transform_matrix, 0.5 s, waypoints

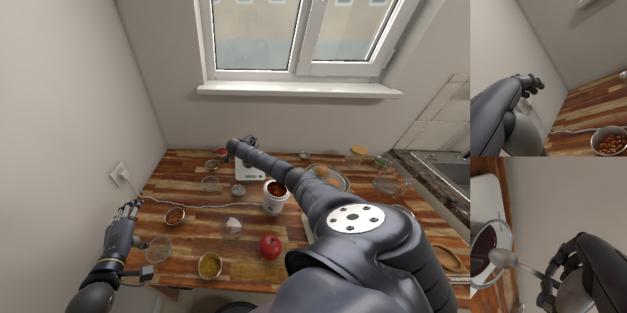R 601 -561 133, -33 -74 -59, 90 -43 4, 0, tips 19 35 107, 19 53 108, 7 44 64, -10 43 57, -21 41 52. L 497 44 173, 54 -37 -76, -73 24 -64, 96, tips 15 23 117, 21 -117 117, 4 -117 118, -13 -118 115, -27 -112 97. Base. Head -37 41. Camera 118 -50 682, 60 -45 -66, -60 -80 0
right matrix: 0.278 0.903 -0.327 0.601 0.516 -0.427 -0.742 -0.561 -0.810 0.037 -0.585 0.133; gripper: 0.000; thumb: 0.019 0.035 0.107; index: 0.019 0.053 0.108; middle: 0.007 0.044 0.064; ring: -0.010 0.043 0.057; little: -0.021 0.041 0.052
left matrix: -0.420 -0.732 0.536 0.497 -0.897 0.244 -0.370 0.044 0.140 -0.636 -0.759 0.173; gripper: 0.096; thumb: 0.015 0.023 0.117; index: 0.021 -0.117 0.117; middle: 0.004 -0.117 0.118; ring: -0.013 -0.118 0.115; little: -0.027 -0.112 0.097
base: 0.000 0.000 0.000
head: -0.640 0.717

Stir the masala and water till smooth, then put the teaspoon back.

right matrix: 0.334 0.901 -0.277 0.599 0.657 -0.433 -0.617 -0.568 -0.676 0.024 -0.737 0.158; thumb: 0.019 0.040 0.104; index: 0.020 0.049 0.106; middle: 0.007 0.044 0.065; ring: -0.011 0.043 0.057; little: -0.021 0.042 0.052
left matrix: -0.420 -0.732 0.536 0.497 -0.897 0.244 -0.369 0.044 0.139 -0.636 -0.759 0.173; little: -0.028 -0.114 0.095
